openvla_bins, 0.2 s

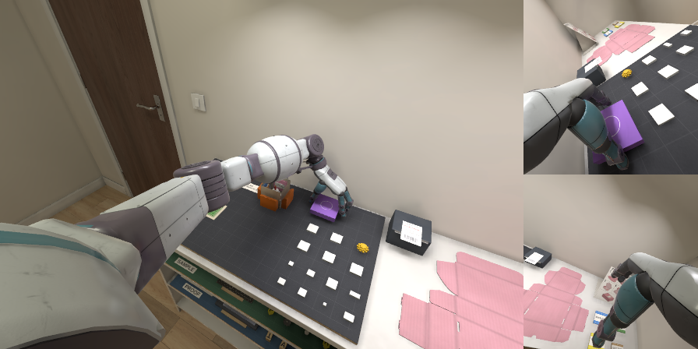R 695 112 165, 0 80 60, 63 -47 62, 119, tips 21 -14 152, 30 130 154, 6 130 155. L 261 124 943, 0 80 60, -87 -30 40, 105, tips 22 10 153, 30 -122 156, 6 -109 155. Base. Head 39 37. Camera 723, 0 -80 -60

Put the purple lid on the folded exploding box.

128 128 128 128 128 128 255 128 128 128 128 128 128 128 128 128 126 119 123 128 128 128 183 128 123 129 128 131 129 128 130 127 128 128 128 128 128
